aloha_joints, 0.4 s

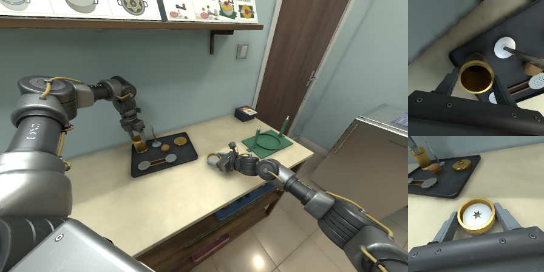R joints 61 4 -75 72 -28 -9 -120, 616 179 17, 32 83 -45, 93 -35 0, 74. L joints 114 55 -131 66 -76 21 -79, 529 599 84, 0 0 -100, 5 -100 0, 66. Torso joints 684. Base. Camera 130 34 554, 73 31 -61, 39 -92 0
[1.989, 0.959, -2.292, 1.146, -1.324, 0.370, -1.370, 0.60, 1.062, 0.077, -1.312, 1.250, -0.481, -0.165, -2.102, 0.67, 0.684, 0.000, 0.000, 0.000]

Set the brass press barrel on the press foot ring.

[2.090, 0.946, -2.251, 1.315, -1.407, 0.351, -1.141, 0.51, 1.062, 0.079, -1.312, 1.253, -0.482, -0.166, -2.102, 0.56, 0.684, 0.000, 0.000, 0.000]
